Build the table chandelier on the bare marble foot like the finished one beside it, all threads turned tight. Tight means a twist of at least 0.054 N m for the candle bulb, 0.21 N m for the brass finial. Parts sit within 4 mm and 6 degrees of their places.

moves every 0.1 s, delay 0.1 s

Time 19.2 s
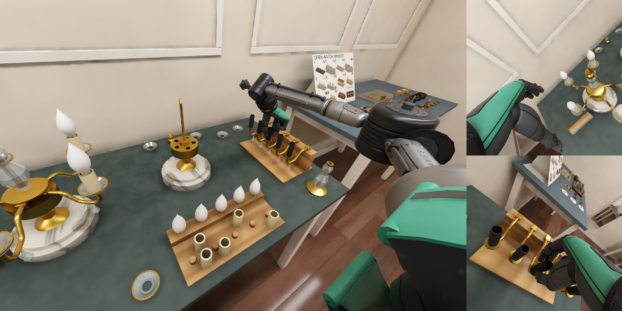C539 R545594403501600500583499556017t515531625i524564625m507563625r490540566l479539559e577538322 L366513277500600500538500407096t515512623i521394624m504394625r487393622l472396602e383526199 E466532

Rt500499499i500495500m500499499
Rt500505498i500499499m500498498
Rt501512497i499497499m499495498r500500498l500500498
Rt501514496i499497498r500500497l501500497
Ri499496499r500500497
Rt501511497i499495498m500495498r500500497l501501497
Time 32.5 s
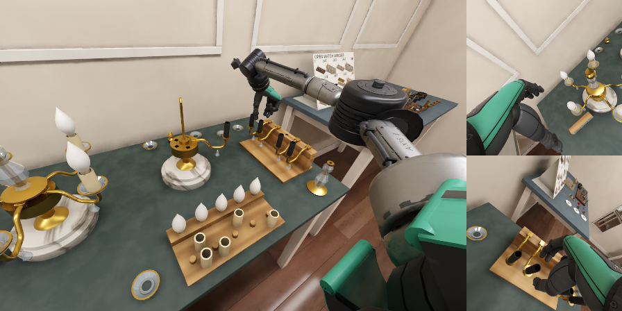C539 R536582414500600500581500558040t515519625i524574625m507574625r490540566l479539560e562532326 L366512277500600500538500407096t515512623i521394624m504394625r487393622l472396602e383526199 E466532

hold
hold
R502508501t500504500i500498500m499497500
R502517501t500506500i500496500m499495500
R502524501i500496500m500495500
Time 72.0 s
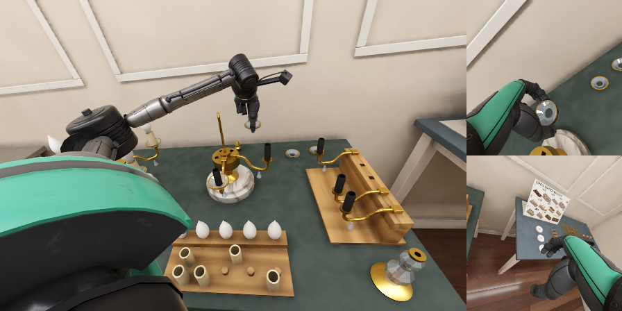C537 R644514242500600500560500580065t515507624i524587626m506587625r490540566l478539560e601515161 L509575389499600501492501400050t515485624i524420625m506420625r490457556l478458551e429541331 E549532

L518482442499503501500
L514487446499503501500
L510493456
L506499469499502500500
L503505480
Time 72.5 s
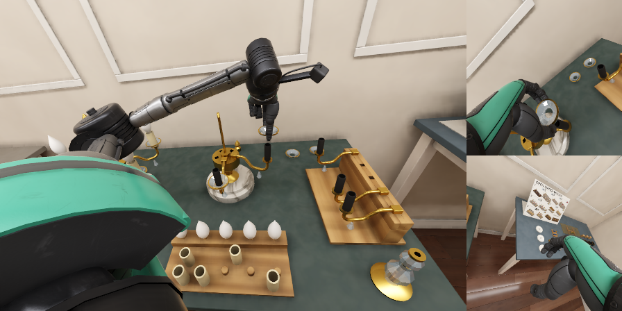C537 R644514242500600500560500580065t515507624i524587626m506587625r490540566l478539560e601515161 L517567365498600502487502401050t515485624i524420625m506420625r490457556l478458551e432541333 E549532

L501506489
hold
hold
L500500500
hold
L498500502
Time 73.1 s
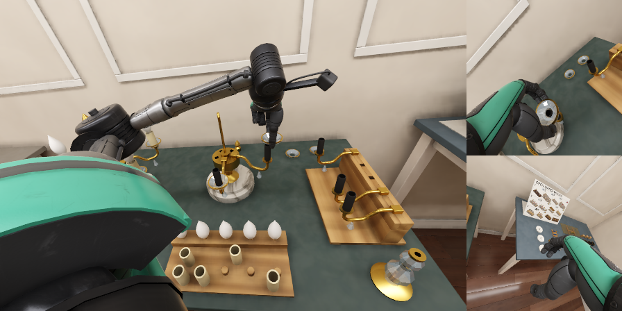C537 R644514242500600500560500580065t515507624i524587626m506587625r490540566l478539560e601515161 L518569357498600501485501401050t515485624i524420625m506420625r490457556l478458551e432542333 E549532

L495502505
L494504507500500501500
L494508506
L496509504
L498508502
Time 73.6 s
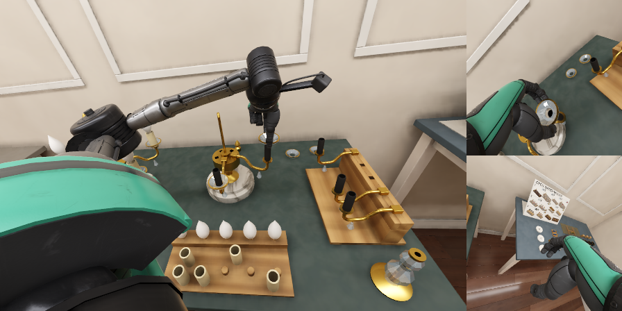C537 R644514242500600501560500580065t515507624i524587626m506587625r490540566l478539560e601515161 L516571359497600501485500401050t515485624i524420625m506420625r490457556l478458551e430541332 E549532

L500505501
L500502500
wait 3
L500499499
hold
L500504499
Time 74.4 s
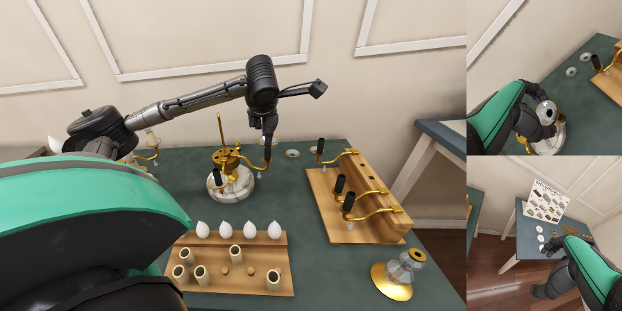C537 R644514242500600500560500580065t515507624i524587626m506587625r490540566l478539560e601515161 L516573360497600501485500401050t515485624i524420625m506420625r490457556l478458551e429541331 E549532

L500511500
L499519500
L499522501501500500500
L499523501
L500520500
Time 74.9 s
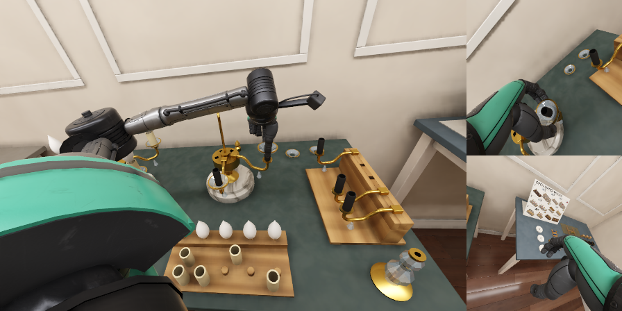C537 R644514242500600500560500580065t515507624i524587626m506587625r490540566l478539560e601515161 L515580360497600501485501401050t515485624i524420625m506420625r490457556l478458551e428542331 E549532

L500516500
L499511500
L499505500
hold
hold
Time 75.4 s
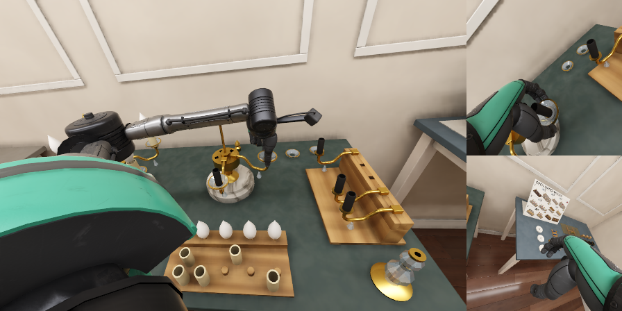C537 R644514242500600500560500580065t515507624i524587626m506587625r490540566l478539560e601515161 L515587360497600502485501401050t515485624i524420625m506420625r490457556l478458551e427543330 E549532

L500500500500499500500t501494500i500503500m500503500
L500500500500498500500t500499500i500501500m500501500
L500500500500497500500t500501500i500499500m500499500
L500499500500497500500t500501500i500498500m500498500
L500492500t500502500i500497500m500497500
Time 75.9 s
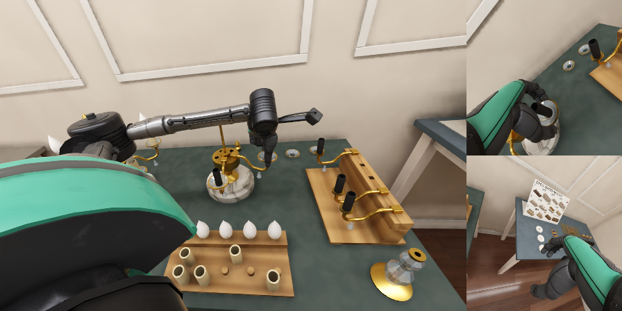C537 R644514242500600500560500580065t515507624i524587626m506587625r490540566l478539560e601515161 L515587360497600502488501401053t515487625i524420625m506420626r490457556l478458551e428544331 E549532

L500481500t500502500i500497500m500497500
L500467501t500506500i500495500m500495500r500502504l500500502
L498460504l500501503e502491502
L491467522500504500500r500502507l501502506
L484483542499507500500
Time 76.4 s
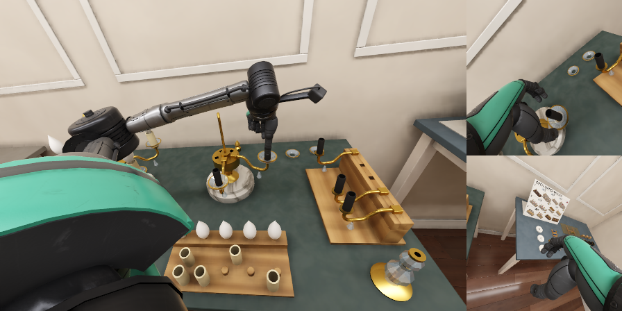C537 R644514242500600501560500580065t515507624i524587626m506587625r490540566l478539560e601515161 L515574362497600502489501401065t515493625i524413625m506413625r490459560l478459554e429542332 E549532

L479501555499509499500r500500504l500500503
L479513557500509499500r500500502l500500502
L479521556500509499500r500500502
L480525555500509499500
L480528554500509498500l500500501
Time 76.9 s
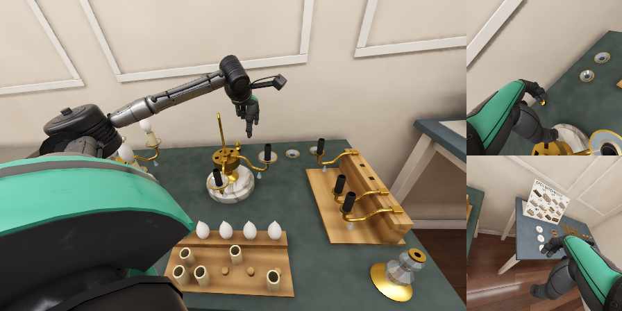C537 R644514242500600500560500580065t515507624i524587626m506587625r490540566l478539560e601515161 L505577389498600500473500404066t515494625i524413625m506413625r490460565l478460559e423539328 E549532

L481532552500509499500
L481535551500509499500
L482537549501508499500
L483539546501507499500
L485541541501507499500e525515511
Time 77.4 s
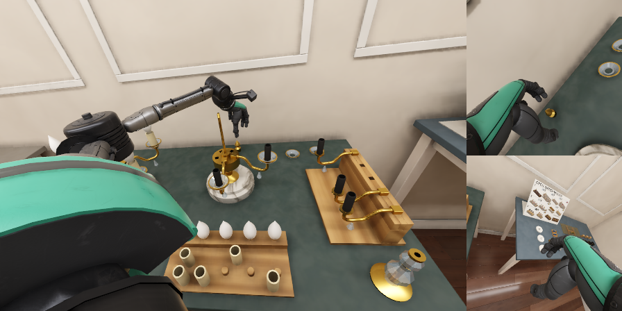C537 R644514242500600501560500580065t515507624i524587626m506587625r490540566l478539560e601515161 L495594415499600500459499409066t515494625i524413625m506413625r490460566l478460559e427543330 E549532

L489538532501505499500e524514509
L493531521501503500500
L496524510500502500500
L498516505
L500509501
